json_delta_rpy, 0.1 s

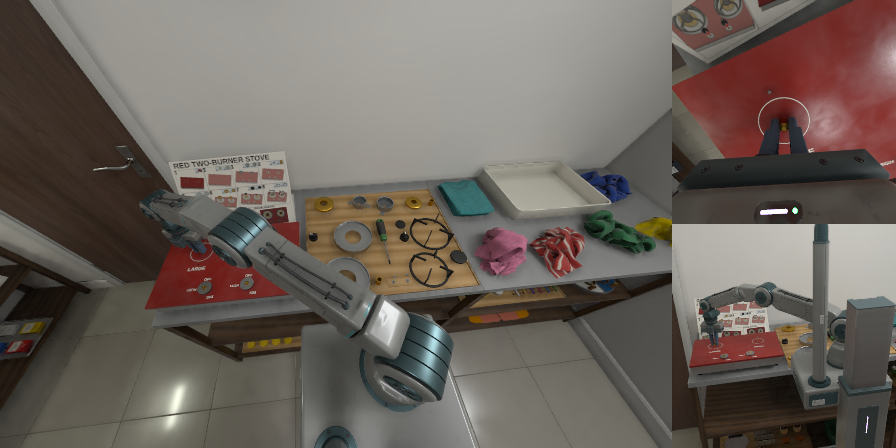R 467 582 92, 0 -1 -100, -27 -96 1, 13. Base. Camera 0 144 758, 63 -6 -78, -9 -100 0

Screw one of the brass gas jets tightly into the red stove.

{"arm": {"rotation": {"roll": 0.0, "pitch": -0.1, "yaw": -11.8}, "grip": 0.00}}
